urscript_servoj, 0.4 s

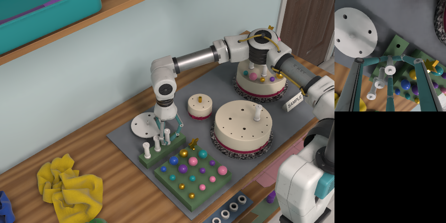R joints 103 12 -105 75 -78 80 60, 564 72 64, 0 0 -100, -100 -2 0, 15, tips 0 -15 199, 12 6 199, -12 7 199. Torso joints 313. Camera -177 645 1158, 56 -44 -71, -65 -76 -4
servoj([1.7978, 0.2031, -1.8390, 1.3065, -1.3565, 1.3892, 1.0417])
rq_move(233)
set_thumb([0.000, -0.015, 0.199])
set_index([0.012, 0.006, 0.199])
set_middle([-0.012, 0.007, 0.199])
set_torso([0.313])

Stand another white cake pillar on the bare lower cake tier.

servoj([1.8052, 0.2034, -1.8344, 1.3058, -1.3511, 1.3971, 1.0404])
rq_move(255)
set_thumb([0.000, -0.011, 0.197])
set_index([0.005, 0.003, 0.197])
set_middle([-0.006, 0.004, 0.197])
